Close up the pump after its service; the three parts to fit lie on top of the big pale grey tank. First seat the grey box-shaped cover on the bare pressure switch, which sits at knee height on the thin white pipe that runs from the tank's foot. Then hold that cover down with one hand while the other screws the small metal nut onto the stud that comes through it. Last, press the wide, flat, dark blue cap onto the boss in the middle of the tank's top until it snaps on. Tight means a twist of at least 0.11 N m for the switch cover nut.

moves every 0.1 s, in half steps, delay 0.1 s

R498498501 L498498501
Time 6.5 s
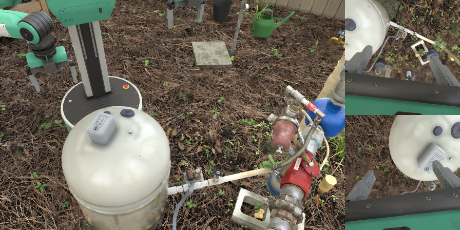C549 R407665422500600500592500540110e323623460 L515641488500600500591500541110e534599579

R500498503
R508502504500500497500
R522508508501500492500
R540514511503500487500
R557518516505498483500e525512496
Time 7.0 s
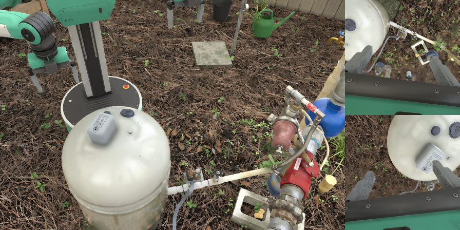C549 R410666423503600501592497540110e324624459 L515641488500600500591500541110e534599579

R572524522505498478500e529512495
R587526528506500472500e533518494
R601526537508502468500e536528494
R615526544511504466500e546532494 L497498503
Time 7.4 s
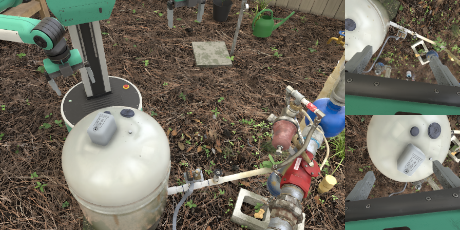C549 R426671428520598505589480540110e330627458 L515641488500600500591500541110e534599579

R625524551514504460500e549538494
R635522556518506455500e550540495
R641516564521510452500e554546497
R643508570525512452500e557548500
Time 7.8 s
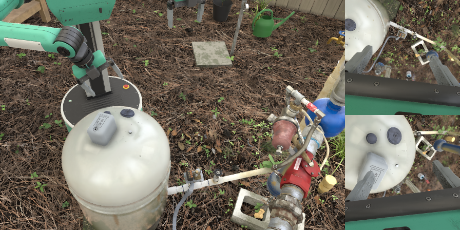C549 R453677438547587514581451533110e340635457 L515641488500600500591500541110e534599579

R644500577531514449500e557554503
R641490576534518447500e561556505
R637482575537522447500e562558510
R629476568541526449500e563564514
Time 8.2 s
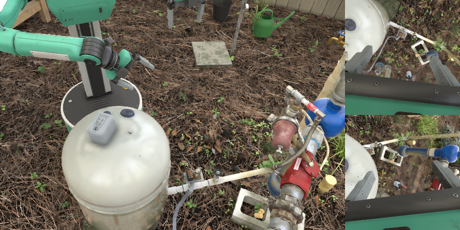C549 R484677453576561523560421511110e352645458 L515641488500600500591500541110e534600579

R620468563547528450500e563566518
R608468554551532451500e564570523
R595468544552534453500e561574528
R580470533555536456500e559574532
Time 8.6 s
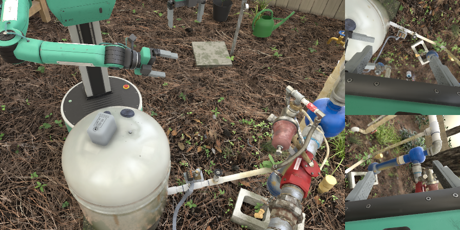C549 R509671465595524519528408472110e365657463 L515641488500600500591500541110e534599579

R567476523555538460500
R554486513555540463500
R541494506555542466500
R528506500556542470500
